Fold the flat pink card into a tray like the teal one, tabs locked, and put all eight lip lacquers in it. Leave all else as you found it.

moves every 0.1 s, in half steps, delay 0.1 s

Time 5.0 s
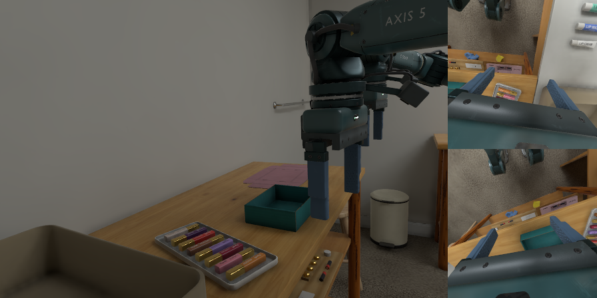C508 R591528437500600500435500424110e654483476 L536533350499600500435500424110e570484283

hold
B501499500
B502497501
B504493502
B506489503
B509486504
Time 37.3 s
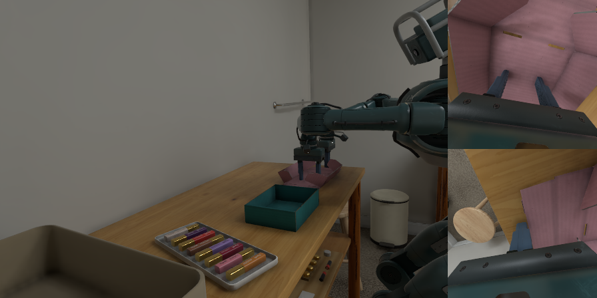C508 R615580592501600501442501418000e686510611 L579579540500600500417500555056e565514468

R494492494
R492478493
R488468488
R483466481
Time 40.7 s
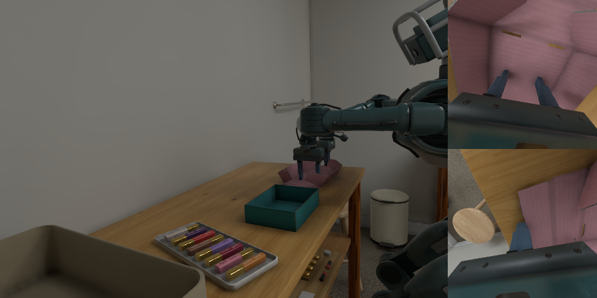C508 R615580592500600500441500419000e686512611 L579579541500600501417499555056e564514467

R492476493e498484499
R490468489
R487466483
R484474479
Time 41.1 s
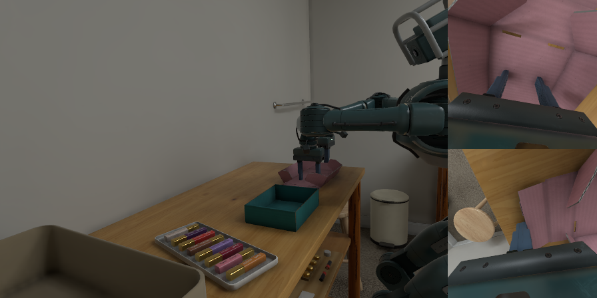C508 R614574590500600500442500419000e685509611 L579579541500600501417499555056e564514467

R481484477
R480494474
R477498472
R478486473
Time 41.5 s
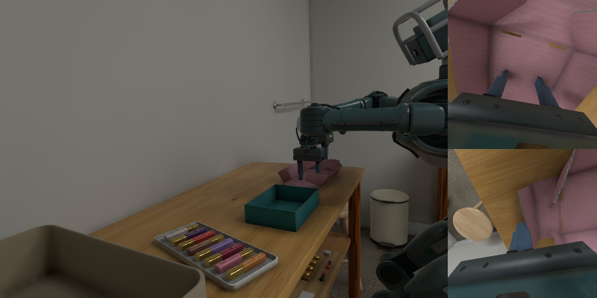C508 R610571584500600500442500419000e680507610 L579579541500600501417499555056e564514467

R478468473
R476460470
R473462463
R467470457
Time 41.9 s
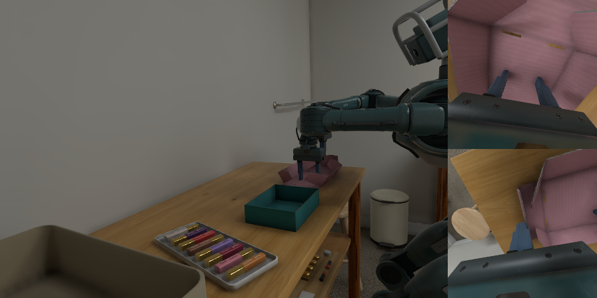C508 R605563578500600500442500419000e674504609 L579579541500600501417499555056e564514467

R465478454
R465488454
R468494460e459484483
R479480476e475482488
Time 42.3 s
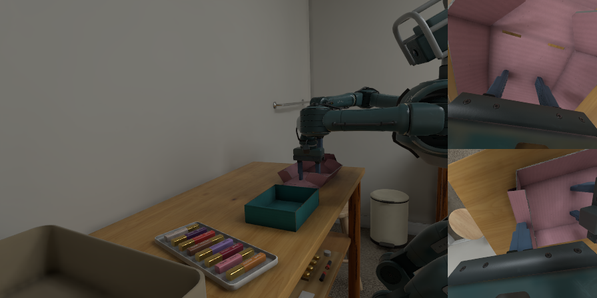C508 R599560568500600500442500419000e664501605 L579579541500600501417499555056e564514467

R492462490
R495454497
R497458498
R498476499
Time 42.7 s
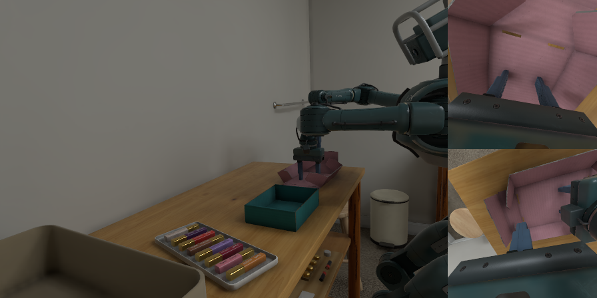C508 R597551567500600500441500419000e663497604 L579579541500600501417499555056e564514467

hold
R497502501
hold
R496504500500500500540 L500520493497500501540
R488516488500508500540 L500490493497500501540
